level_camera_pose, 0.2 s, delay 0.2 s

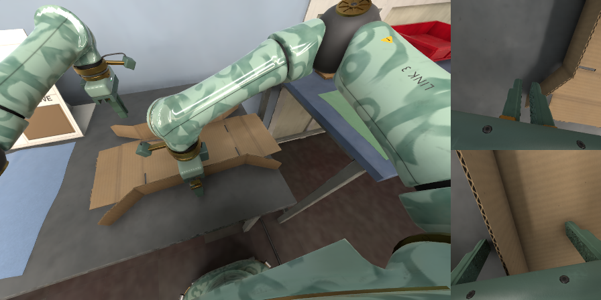R -87 386 195, -1 100 2, -33 -2 94, 109. L -331 323 383, 0 100 -1, 32 -1 -95, 13. Base. Head -17 54. Camera 399, 0 81 58, 100 0 0
R478596299499600502467498594109 L417581346500600499532499405013 B500500500 E500500

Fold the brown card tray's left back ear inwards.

R478599299500600499467501594110 L416589346500600499532499405013
